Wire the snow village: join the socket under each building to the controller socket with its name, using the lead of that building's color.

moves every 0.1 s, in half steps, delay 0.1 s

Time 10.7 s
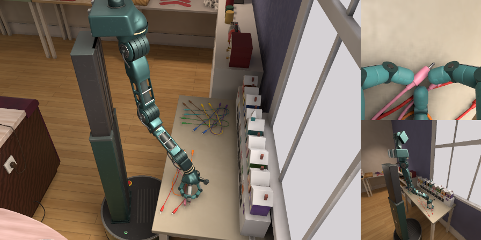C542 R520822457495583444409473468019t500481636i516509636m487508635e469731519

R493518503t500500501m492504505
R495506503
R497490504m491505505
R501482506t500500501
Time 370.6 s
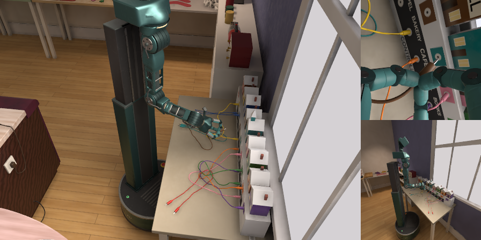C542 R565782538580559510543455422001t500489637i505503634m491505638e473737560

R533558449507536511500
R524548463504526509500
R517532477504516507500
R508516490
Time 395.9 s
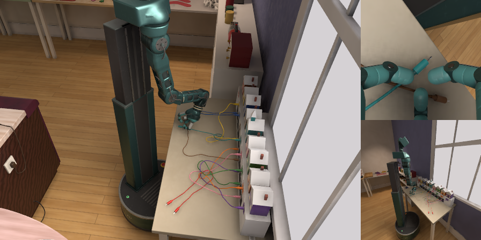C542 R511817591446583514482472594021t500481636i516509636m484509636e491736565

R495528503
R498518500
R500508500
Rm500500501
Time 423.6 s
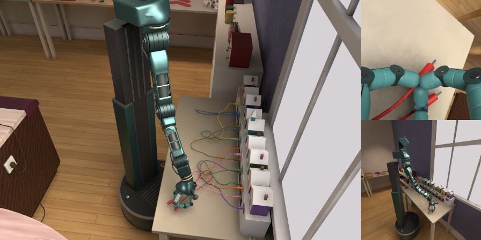C542 R505817443466583455406472519002t500489636i506503634m490506636e489731526

Rt500505497
hold
hold
R488490484497498503500t500506496i495497497m508495494
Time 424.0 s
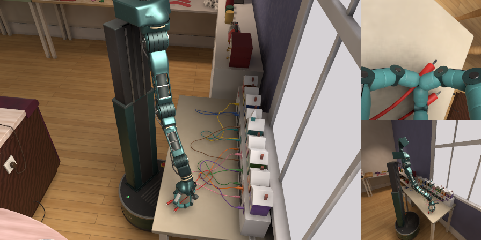C542 R505817443466583456406472519002t500489636i505503633m490506636e489731526

R475480467493496504500t500507496m509495494
R467472450491496506500
R464470445489496507500i494497496m509495493
R461464444489494507500
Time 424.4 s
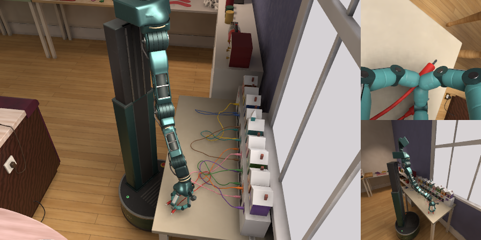C542 R501814438465580452406470518002t500490637i505503634m490506637e488730524

R460464446489494507500
R462460446490494509500
R462460446490494509500
R460460448490494509500
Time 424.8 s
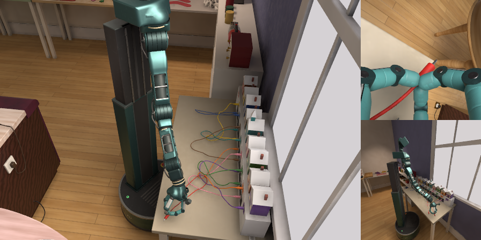C542 R493806426463574444407467517002t500490637i505503634m490506637e486728519

R460460448489494507500
R463458449491494506500
R462456447491494506500
R463454449491494504500
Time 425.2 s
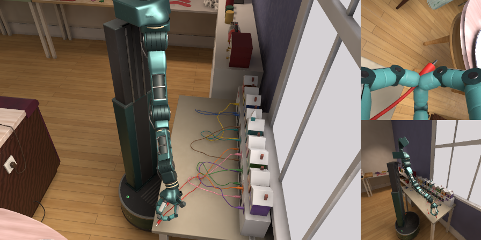C542 R485798415462568438408463515002t500490637i505503634m490506637e483726514

R465454451493494504500
R469458456495494503500
R474462461495494503500
R481472472494494501500
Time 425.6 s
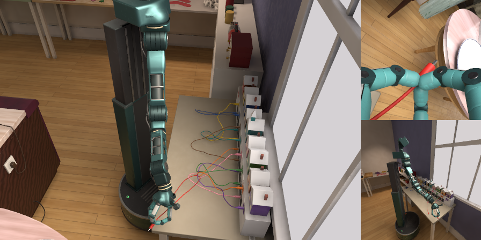C542 R479788405463564433409461513002t500490637i505503634m490506637e481723508

R487476479
R491486488498498500500
hold
hold
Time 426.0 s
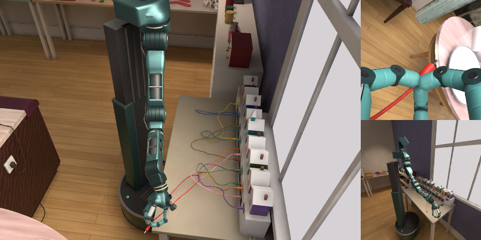C542 R475783400464562430409461512002t500490637i505503634m490506637e479721506

hold
hold
hold
hold
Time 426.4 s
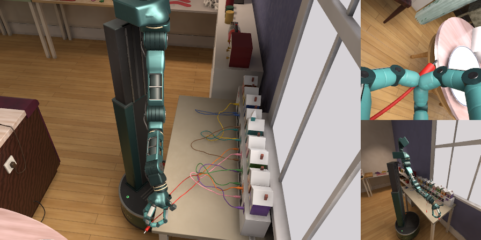C542 R475783400464562430409460512002t500490637i505503634m490506637e479721506

hold
hold
hold
hold
hold
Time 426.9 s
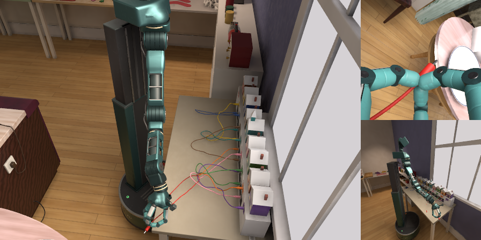C542 R475783400464562430409460512002t500490637i505503634m490506637e479721506

hold
hold
hold
hold
hold
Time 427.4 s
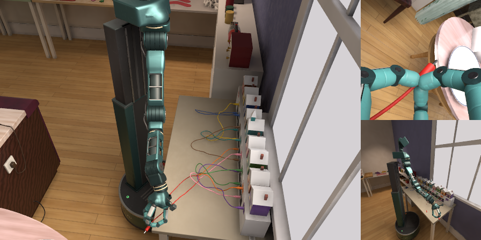C542 R475783400464562430409460512001t500490637i505503634m490506637e479721506

hold
hold
hold
hold
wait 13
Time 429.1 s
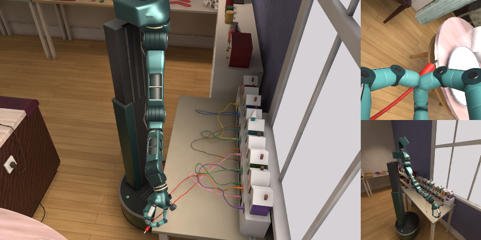C542 R475783400464562430409460512001t500490637i505503634m490506637e479721506

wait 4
Rt500508495m510494493
Ri494496496
hold
hold
hold
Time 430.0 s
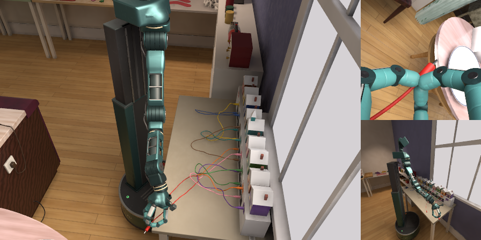C542 R475783400464562430409460512001t500490637i505503634m490505637e479721506

hold
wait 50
Rt500509494i493496495m511494491
hold
hold
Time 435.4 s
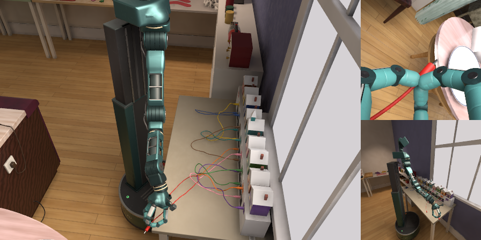C542 R475783400464562430409460512001t500490637i505503634m491505637e479721506

hold
hold
R494474493495496503500
R490446486491494504500
R485422481487492505500t500509493i492495494m512493490
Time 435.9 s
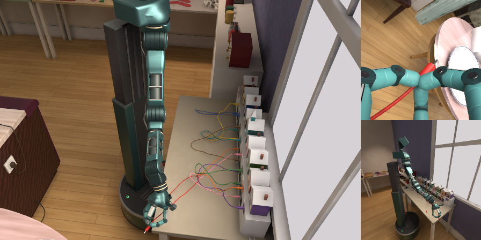C542 R475780399465559428409460511001t500490637i505503634m491505637e478722507

R484414483487490505500t500510493
R484408485485490506500t500511492i490494493m514492489
R486406487485490506500i490494492
R487406491485492506500m514492488
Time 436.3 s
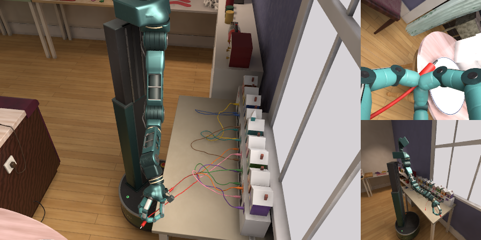C542 R472764396467552421410458509001t500490637i505503634m491505637e477723509

R490406494485492506500
R493404496483492508500
R493404498483492508500
R493404498483494506500
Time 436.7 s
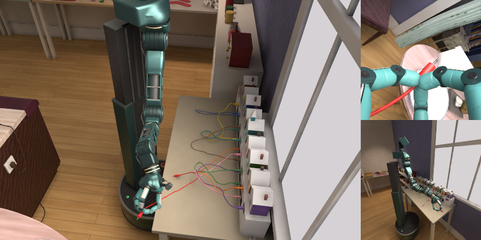C542 R471745395470542414411455508001t500490637i505503634m491505637e475724511

R498404499485494506500
R500404500485494506500
R500404502483492504500
R503408503483492504500
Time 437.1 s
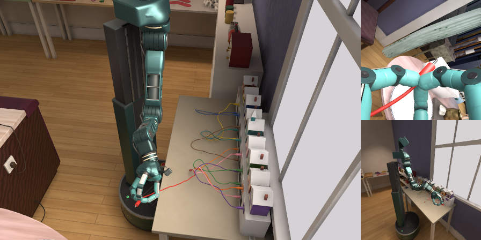C542 R470725395473531409413452509001t500490637i505503634m491505637e475723510

R505408505484492504500
R507418504486494503500
R505428503486494503500
R505446503488496503500
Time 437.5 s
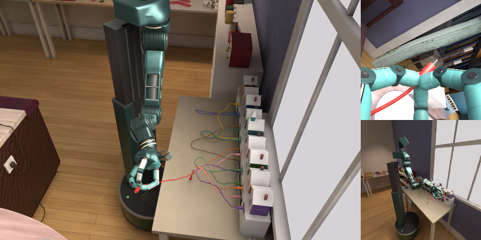C542 R471706396477520405414450510001t500490637i504503634m491505637e474722507

R504458501492496500500
R504476501496498499500
R500488500498500500500
R500500500
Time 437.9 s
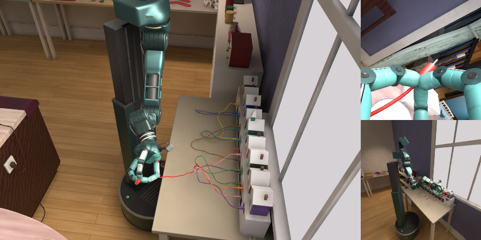C542 R472697396480514403414451511001t500490637i504503634m491505637e473721506

hold
hold
hold
hold
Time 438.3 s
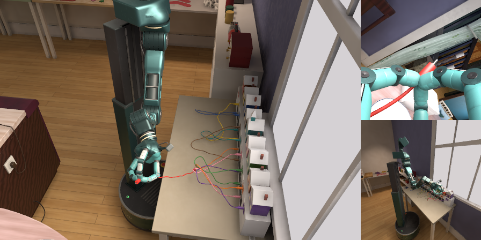C542 R472697396479514403414450511001t500490637i504503634m491505637e473721506

hold
hold
hold
hold
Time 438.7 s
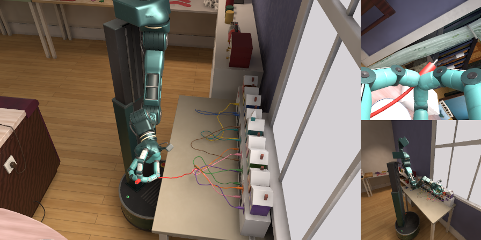C542 R472697396479514403414450511001t500490637i504503634m491505637e473721506

hold
hold
hold
hold
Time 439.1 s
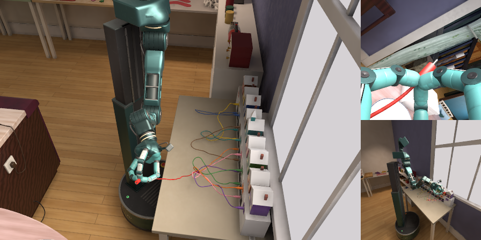C542 R472697396479514403414450511001t500490637i504503634m491505637e473721506

hold
hold
hold
hold
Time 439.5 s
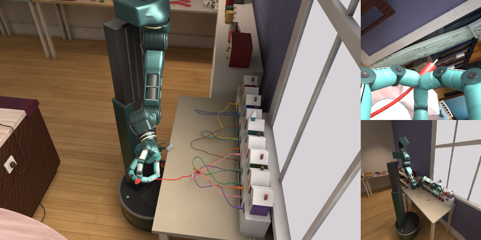C542 R472697396479514403414450511001t500490637i504503634m491505637e473721506

hold
hold
hold
hold
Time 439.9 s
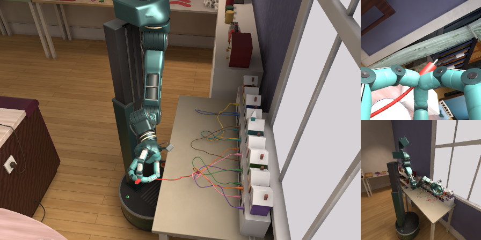C542 R472697396479514403414450511001t500490637i504503634m491505637e473721506

hold
hold
hold
hold
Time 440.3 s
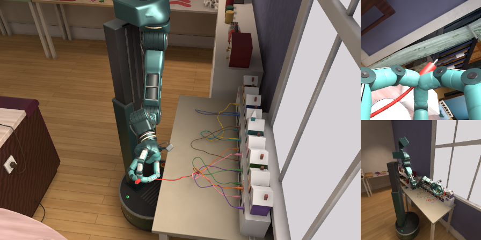C542 R472697396479514403414450511001t500490637i504503634m491505637e473721506

hold
hold
hold
hold
